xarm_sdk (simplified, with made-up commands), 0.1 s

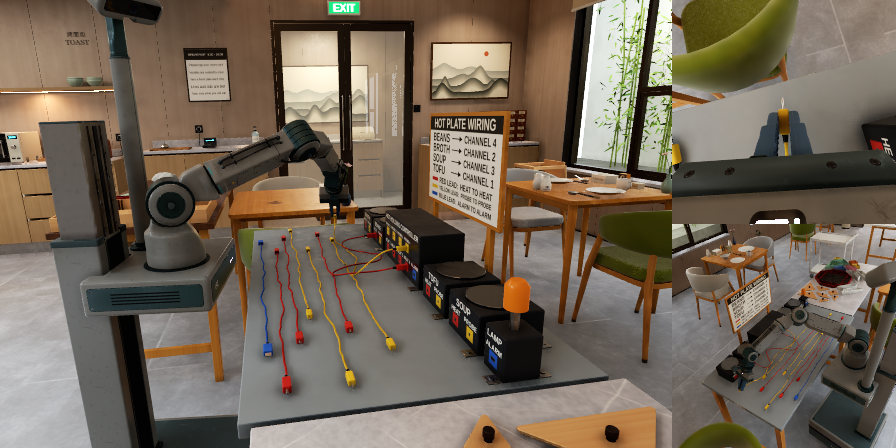R 499 575 65, 3 49 -87, 100 -7 0, 12. Base. Camera 434 -1094 441, 4 97 -24, 100 -5 -3
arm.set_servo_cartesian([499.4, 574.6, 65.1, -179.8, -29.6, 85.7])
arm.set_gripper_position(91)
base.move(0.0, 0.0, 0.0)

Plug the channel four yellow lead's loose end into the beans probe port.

arm.set_servo_cartesian([506.6, 548.9, 94.2, -180.0, -29.5, 76.4])
arm.set_gripper_position(0)
